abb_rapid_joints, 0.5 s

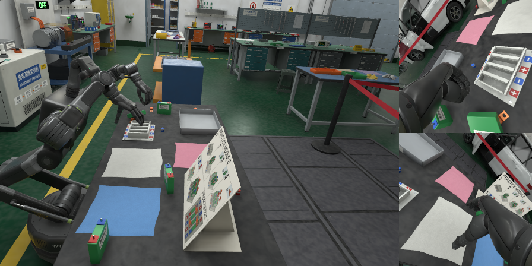R joints 145 61 -81 121 -85 98 -119, 447 -233 1005, 0 0 -100, 100 0 0, 96, tips 15 -12 123, 21 106 124, 4 106 125, -13 107 122, -28 104 102. L joints 145 64 -94 123 100 -74 32, 458 195 947, 1 0 -100, -86 51 0, 0, tips 14 -43 121, 21 -56 124, 4 -58 124, -12 -61 121, -27 -62 109. Torso joints 101. Base. Camera 675 -1367 1513, 9 90 -44, 100 -6 8
T_ROB_R: MoveAbsJ [144.6,60.6,-80.6,120.8,-85.1,98.1,-119.4], vmax, fine, tool0;
T_ROB_R: g_MoveTo 96.0;
T_ROB_R: Set_thumb [14.9,-12.0,123.1];
T_ROB_R: Set_index [21.1,105.6,124.2];
T_ROB_R: Set_middle [3.9,106.3,125.3];
T_ROB_R: Set_ring [-12.6,106.7,121.6];
T_ROB_R: Set_little [-28.2,104.3,102.2];
T_ROB_L: MoveAbsJ [144.7,64.3,-93.8,123.3,100.5,-73.5,32.1], vmax, fine, tool0;
T_ROB_L: g_MoveTo 0.0;
T_ROB_L: Set_thumb [14.1,-42.8,121.1];
T_ROB_L: Set_index [20.7,-56.1,123.8];
T_ROB_L: Set_middle [4.2,-58.0,124.1];
T_ROB_L: Set_ring [-12.2,-60.6,120.7];
T_ROB_L: Set_little [-27.3,-61.7,108.8];
Set_torso [101.4];
Set_base [0.0,0.0,0.0];

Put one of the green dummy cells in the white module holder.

T_ROB_L: MoveAbsJ [144.3,64.3,-93.6,123.0,101.3,-73.2,30.7], vmax, fine, tool0;
T_ROB_L: g_MoveTo 14.4;
T_ROB_L: Set_thumb [15.1,-29.8,125.4];
T_ROB_L: Set_index [21.1,-65.3,127.0];
T_ROB_L: Set_middle [4.1,-58.0,123.9];
T_ROB_L: Set_ring [-12.2,-60.2,120.6];
T_ROB_L: Set_little [-27.3,-62.4,108.8];
